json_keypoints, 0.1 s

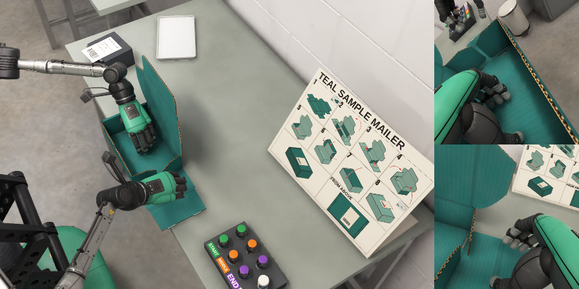R 450 -199 898, 18 35 -92, 98 -13 14, 52, tips 15 14 124, 21 80 125, 4 81 125, -12 81 121, -27 83 109. L 463 26 837, 0 0 -100, 0 100 0, 52, tips 15 -14 125, 21 -80 126, 4 -81 125, -12 -81 122, -27 -83 109. Base. Camera 244 -849 1947, 30 53 -79, 86 -51 -1
{"right": {"points": [429.1, -241.0, 1008.1, 415.2, -194.3, 892.8, 485.3, -203.9, 902.6], "thumb": [14.6, 13.9, 123.9], "index": [20.8, 80.3, 125.1], "middle": [4.1, 80.5, 125.0], "ring": [-12.3, 81.2, 121.5], "little": [-27.3, 82.7, 109.1]}, "left": {"points": [462.8, 26.5, 957.5, 463.2, 62.2, 837.4, 462.9, -9.6, 837.5], "thumb": [15.2, -13.5, 124.7], "index": [20.5, -79.9, 125.5], "middle": [4.1, -80.9, 125.3], "ring": [-12.3, -80.8, 121.6], "little": [-27.5, -83.1, 109.3]}, "base": [0.0, 0.0, 0.000]}

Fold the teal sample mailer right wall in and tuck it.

{"right": {"points": [400.1, -266.9, 1017.1, 403.8, -221.8, 900.3, 471.1, -238.3, 918.0], "thumb": [14.8, 13.8, 123.9], "index": [20.8, 79.8, 125.1], "middle": [4.2, 80.7, 125.0], "ring": [-12.3, 81.3, 121.5], "little": [-27.3, 82.4, 108.7]}, "left": {"points": [463.2, 26.5, 937.7, 462.4, 66.9, 818.5, 462.4, -8.9, 817.0], "thumb": [14.2, -14.2, 124.5], "index": [20.5, -89.8, 125.7], "middle": [3.1, -80.9, 126.3], "ring": [-12.2, -80.4, 121.6]}, "base": [0.1, 0.0, 0.000]}
